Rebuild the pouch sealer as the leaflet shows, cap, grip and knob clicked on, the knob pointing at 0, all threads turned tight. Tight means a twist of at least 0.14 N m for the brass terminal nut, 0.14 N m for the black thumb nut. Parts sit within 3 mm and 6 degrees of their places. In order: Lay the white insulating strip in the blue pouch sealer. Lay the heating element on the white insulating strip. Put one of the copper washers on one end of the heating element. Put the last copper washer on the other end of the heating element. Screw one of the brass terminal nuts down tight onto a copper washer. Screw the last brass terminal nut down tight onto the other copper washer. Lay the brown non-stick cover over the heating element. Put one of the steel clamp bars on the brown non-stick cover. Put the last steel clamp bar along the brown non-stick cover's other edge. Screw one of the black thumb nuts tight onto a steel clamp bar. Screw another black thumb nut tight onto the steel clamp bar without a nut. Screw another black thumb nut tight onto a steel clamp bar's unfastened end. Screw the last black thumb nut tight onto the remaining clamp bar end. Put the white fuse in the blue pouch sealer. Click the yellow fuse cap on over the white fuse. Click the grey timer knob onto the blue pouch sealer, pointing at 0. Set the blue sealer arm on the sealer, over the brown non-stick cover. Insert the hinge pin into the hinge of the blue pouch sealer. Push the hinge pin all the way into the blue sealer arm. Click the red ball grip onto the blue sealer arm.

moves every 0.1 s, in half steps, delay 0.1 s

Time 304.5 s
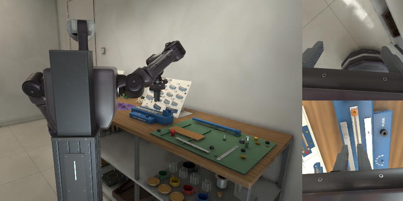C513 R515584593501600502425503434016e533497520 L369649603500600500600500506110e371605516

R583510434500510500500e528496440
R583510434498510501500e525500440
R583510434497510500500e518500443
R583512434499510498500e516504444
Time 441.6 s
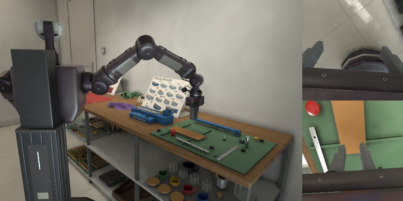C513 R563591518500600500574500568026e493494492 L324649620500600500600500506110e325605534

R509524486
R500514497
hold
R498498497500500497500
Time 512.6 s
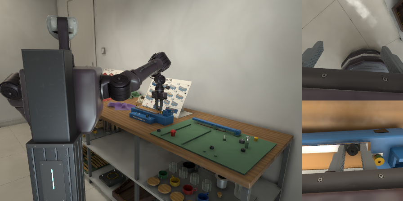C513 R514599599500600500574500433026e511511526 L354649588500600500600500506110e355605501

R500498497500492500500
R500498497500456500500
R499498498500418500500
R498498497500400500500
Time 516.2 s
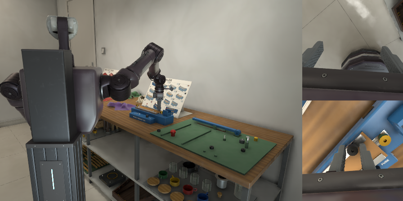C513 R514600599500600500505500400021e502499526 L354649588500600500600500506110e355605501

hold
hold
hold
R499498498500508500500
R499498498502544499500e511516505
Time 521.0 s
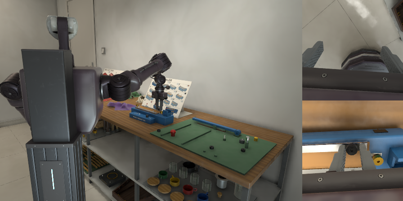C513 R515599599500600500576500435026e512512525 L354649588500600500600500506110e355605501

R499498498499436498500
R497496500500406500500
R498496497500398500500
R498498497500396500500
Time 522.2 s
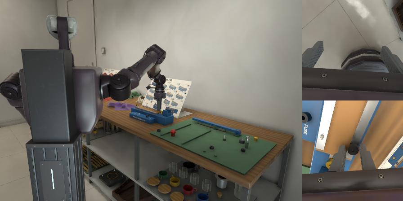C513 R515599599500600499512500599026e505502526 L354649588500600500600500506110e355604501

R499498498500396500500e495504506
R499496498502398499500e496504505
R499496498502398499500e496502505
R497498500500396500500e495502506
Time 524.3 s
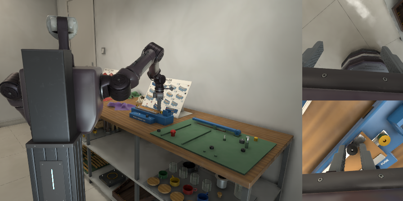C513 R514599599500600500505500400026e502499526 L354649588500600500600500506110e355605501

R499498498
R499500498
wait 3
R498496497500500500474
hold
hold
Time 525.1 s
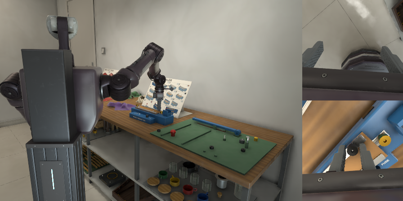C513 R514600599500600500505500400026e502499526 L354649588500600500600500506110e355605501

R499498498
hold
hold
R500498497500524500500
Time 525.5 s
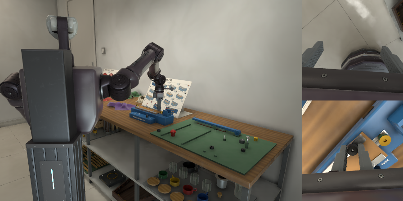C513 R514600599500600500505500400020e502499526 L353649588500600500600500506110e355605501

R499498498502564499500
R499498498502592499500e518526504
R499498498500600500500
R499498498500600500500
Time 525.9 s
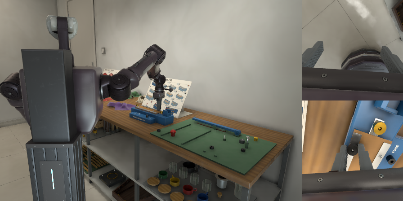C513 R514600599500600500439500421020e505503526 L354649588500600500600500506110e355605501

R499498498500600500500
R500498497500600500500
R500498497500600500500
R500498497502600499500e512528506
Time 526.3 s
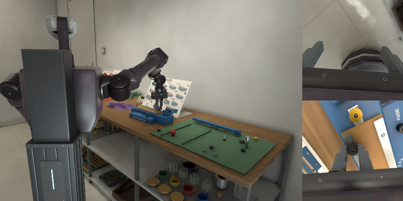C513 R515600599500600500403500475020e508507526 L353649588500600500600500506110e355605501

R500498497502600499500
R500498497500600500500
R500498497500600500500e498508507
R500498497500600500500e493500508
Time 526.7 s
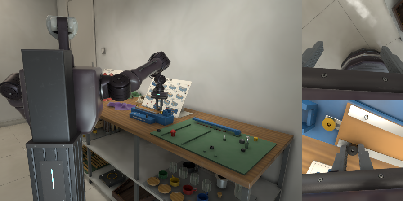C513 R515600599500600500413500549020e511511526 L353649588500600500600500506110e355605501

R500498497500600500500
R500498497502600499500e496504508
R500498497502600499500e492496506
R500498497500600500500
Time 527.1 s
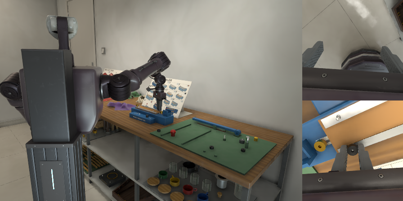C513 R515600599500600500480500598020e511510526 L353649588500600500600500506110e355605501

R500498497500600500500e495502506
R500498497500602500500e492496506
R499498496499602498500
R499498496499600498500e493504508
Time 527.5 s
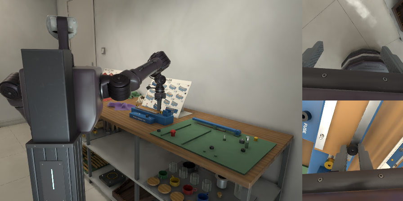C513 R515600599500600500545500589020e511511526 L353649588500600500600500506110e355604501

R499498496500600500500e493500508
R498498497500578500500
R497498500500538500500
hold
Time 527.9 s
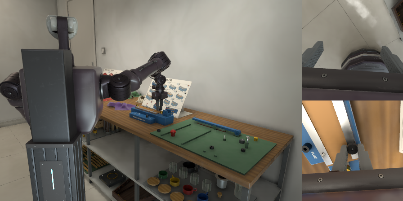C513 R515600599500600500585500553019e511511526 L354649588500600500600500506110e355604501

hold
R497498500502500499510
R497498500502500499507
hold
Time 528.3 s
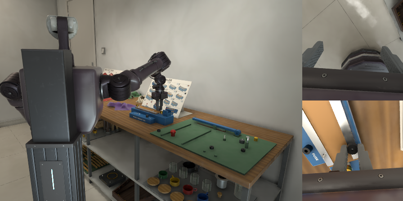C513 R515600599500600500585500553019e511511525 L354649588500600500600500506110e355604501

hold
hold
hold
R500494497
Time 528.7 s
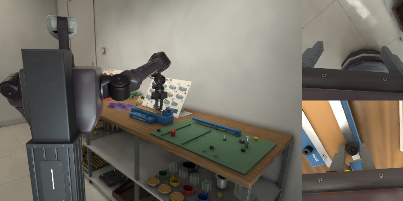C513 R515600599500600500585500553026e511511526 L353649588500600500600500506110e355604501

R500478497
R499460496
R503442488500498500500e485466493
R514436475500492500500e489456481
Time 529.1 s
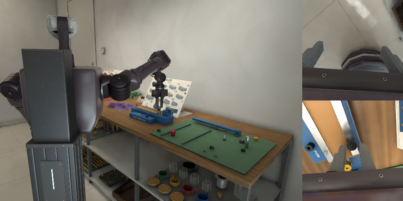C513 R516590598500600500584500554026e510506524 L354649588500600500600500506110e355605501

R535454450500482500500e513466461
R556480424500474500500
R566498415500472500500e543488434
R565506413500470500500e536490434
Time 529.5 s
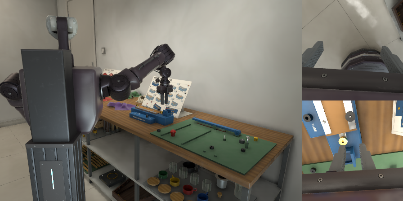C513 R527587585500600501574500567026e518501510 L354649588500600500600500506110e355605501

R562506412499470498500e533496436
R562506412499470498500e524492438
R565508413499470498500e520494439
R565508413499470498500e520500439
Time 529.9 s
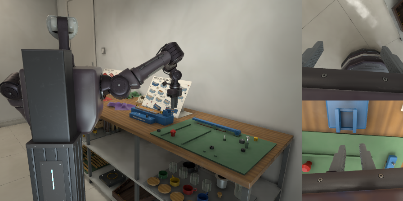C513 R542589566500600500557499582026e525499494 L353649588500600500600500506110e355605501

R564508411500470500500e516504441
R564508411500470500500
R562508412497472500500
R564508414499472498500
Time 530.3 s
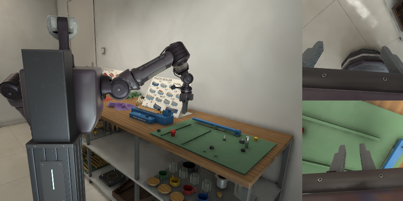C513 R556591548500600500537500593026e528500480 L354649588500600500600500506110e355605501

R565508413499470498500
R565508413499470498500
R565506413499470498500
R565508413500470500500
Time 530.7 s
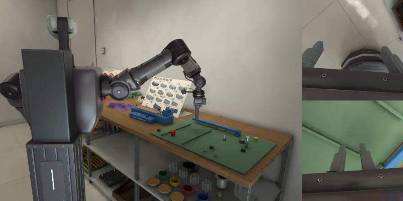C513 R571593529500600500514500599026e527497472 L354649588500600500600500506110e355605502

R565508413500470500500
R564508414500470500500
R564506414499470498500
R564506414500470497500
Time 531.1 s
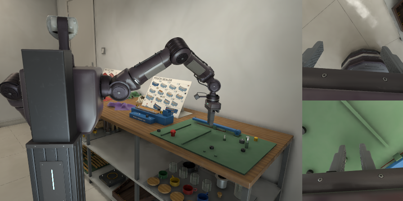C513 R588596509500600500488500599026e526497469 L354649588500600500600500506110e355605502

R564508411502470499500
R562508412500470500500
R564508414499470498500
R563508417499472498500
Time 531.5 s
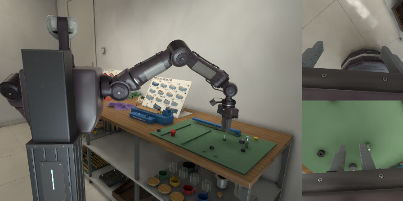C513 R601598492500600500469500595026e528500470 L354649588500600500600500506110e355605502

R555506426500474500500
R546506437500478500500
R535504450500484497500
R526502464500488497500
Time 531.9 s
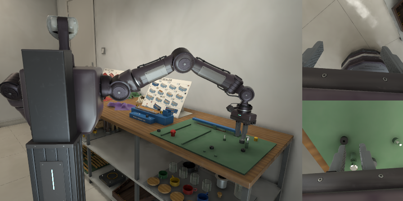C513 R612599479500600500453500588026e532507471 L354649588500600500600500506110e355605502

R511500482
R502500493
hold
R498498497500500500500
hold
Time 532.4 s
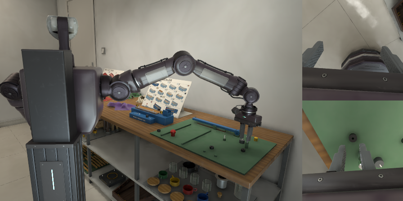C513 R614600476500600500451500587026e533509471 L353649588500600500600500506110e355605502

R499500498500500500507
R497508500
R497520500
R496526498
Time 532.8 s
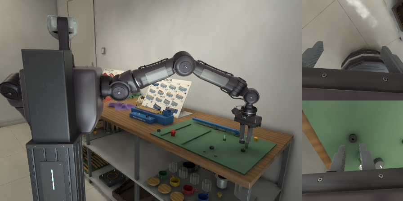C513 R614602476500600500451500587026e533510471 L353649588500600500600500506110e355605502

R498528497
R497526500
R497526500
R498526497
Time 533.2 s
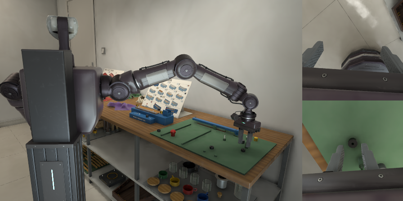C513 R614608476500600500451500587033e534514471 L354649588500600500600500506110e355605502

R498526497500498500500
R499526498
R499522498
R497512500
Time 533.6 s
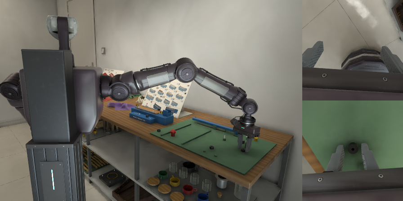C513 R614614476500600500450500587033e536517471 L354649588500600500600500506110e355605502

hold
hold
hold
R499498498500500500467
hold
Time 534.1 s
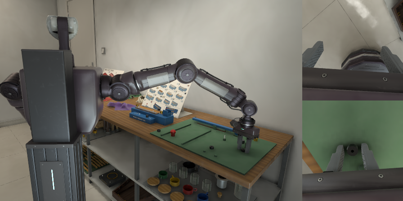C513 R614615477500600500450500587033e536517471 L354649588500600500600500506110e355605502

hold
hold
R498496497
hold
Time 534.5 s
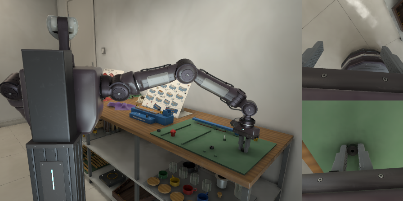C513 R614615476500600500450500587020e536517471 L354649588500600500600500506110e355605502

hold
hold
R499480498
R494462499
R479450505500492500500
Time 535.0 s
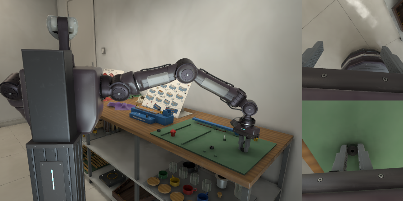C513 R614612476500600500450500587019e535515471 L354649588500600500600500506110e355605502

R459452515500484500500
R436468524500474500500
R419486532500466500500
R413492534500464500500
